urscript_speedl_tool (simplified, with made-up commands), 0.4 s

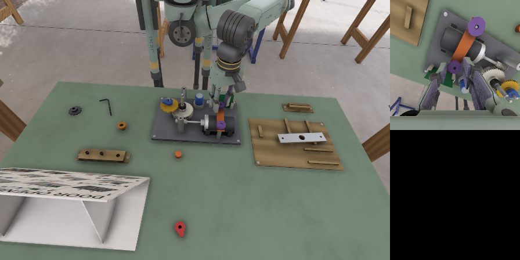R 105 469 470, 0 100 0, -92 0 -40, 35. Base. Camera 1411, 3 80 60, 100 -4 0

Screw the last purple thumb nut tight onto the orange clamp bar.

speedl(in_tool([0.000, 0.000, 0.000, 0.00, 0.00, -2.21]), a=5)
rq_move(181)
set_base([0.000, 0.000, 0.000])
